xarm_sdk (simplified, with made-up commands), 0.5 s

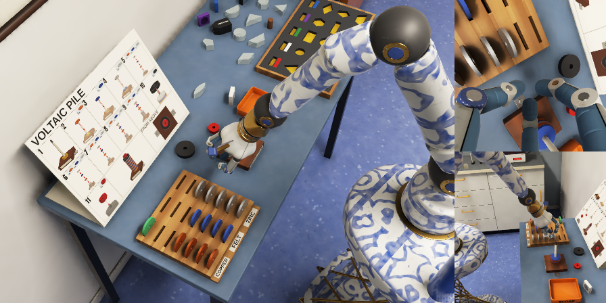R 510 236 103, 40 25 -88, 77 -61 18, 14, tips 0 -15 147, 13 7 147, -13 7 147. Base. Camera -32 725 1171, 42 -40 -82, -69 -72 0
arm.set_servo_cartesian([510.1, 236.3, 102.5, 168.8, -25.7, 56.4])
arm.set_gripper_position(86)
arm.move_thumb(0.0, -15.2, 146.5)
arm.move_index(13.4, 7.4, 146.8)
arm.move_middle(-13.0, 7.3, 146.5)
base.move(0.0, 0.0, 0.0)

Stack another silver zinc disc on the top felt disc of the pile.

arm.set_servo_cartesian([510.3, 298.1, 69.5, 179.5, -1.0, 47.8])
arm.move_thumb(0.0, -15.3, 146.5)
arm.move_index(13.1, 7.3, 146.5)
arm.move_middle(-12.5, 6.8, 146.1)
